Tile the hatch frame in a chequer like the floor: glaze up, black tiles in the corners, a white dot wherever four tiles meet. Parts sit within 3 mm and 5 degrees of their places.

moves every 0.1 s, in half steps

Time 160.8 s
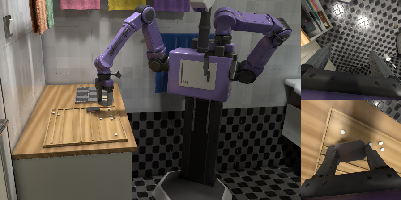C519 R443634620500600499577499436069e493521653 L570573536500600500592500461094e640531581

R474502622500448500500e497488552
R476500624502450502500e508490534
R478500624502450502500e510492530
R480498626502450502500e512492520
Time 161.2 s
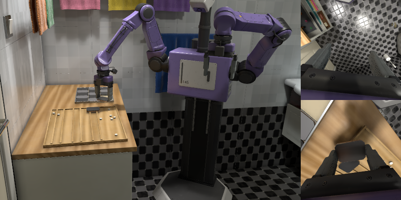C519 R439634640500600499592500460069e493519661 L570573536500600500592500461094e640531581

R482498628502450500500e510496514
R484500632502450500500e506496508
R486500632502450500500e500498508
R490504634502448502500e492500510
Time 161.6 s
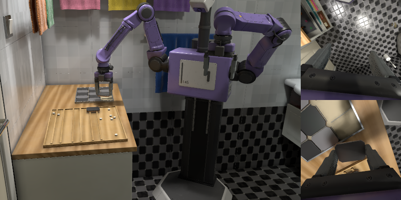C519 R436635660501600499599499487069e493518664 L570573536500600500592500461094e640531581

R492510634502450502500e484504514
R496516624502454502500e474506518
R496524610502460502500e468510518
R497528582502470502500e464512511
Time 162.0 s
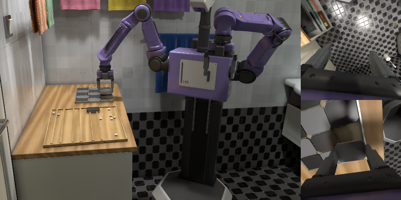C519 R436638679500600499599500512069e490519667 L570573536500600500592500461094e640531581

R499532558502480500500e462516503
R498530534502488500500e466514494
R498526518e472514490
R498518506e482510492
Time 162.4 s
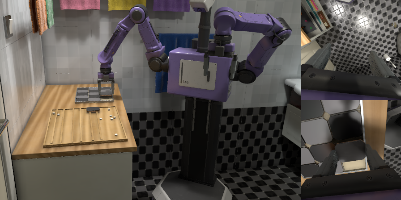C519 R435643685500600500598500519069e484521668 L570573536500600500592500461094e640531581

Re492504494
hold
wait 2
R500506500
R500510500500502502500e490506492
